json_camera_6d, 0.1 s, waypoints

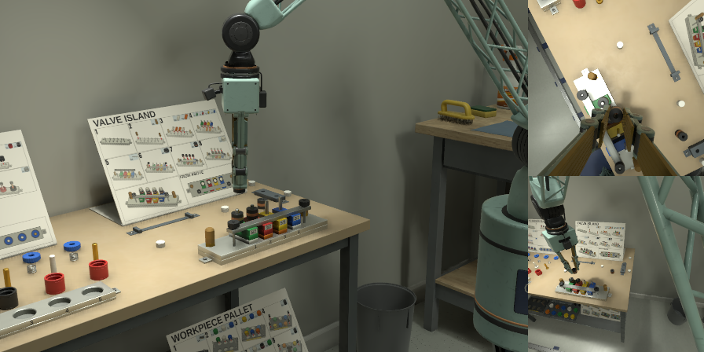R -59 1 1614, -2 96 28, -10 -28 96, 27. Base. Camera 621, -2 -96 -28
{"arm": {"position": [-0.059, 0.001, 1.614], "rotation": [-0.995, 0.013, -0.101, -0.101, -0.277, 0.956], "gripper": 0.027}, "base": [0.000, 0.000, 0.000]}

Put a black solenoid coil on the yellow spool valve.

{"arm": {"position": [-0.004, -0.022, 1.629], "rotation": [-0.990, 0.050, -0.131, -0.140, -0.280, 0.950], "gripper": 0.000}, "base": [0.000, 0.000, -0.001]}
